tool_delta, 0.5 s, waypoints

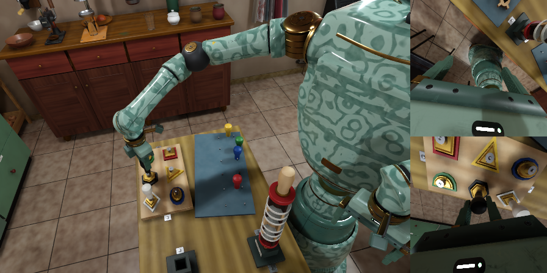R -260 698 575, 1 100 0, 67 0 -75, 33. L 325 590 242, -3 100 -2, -63 0 78, 110. Base. Camera 810, -4 70 71, 100 6 0

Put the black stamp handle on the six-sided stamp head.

R498501504500500500467 L500500500 B500500500
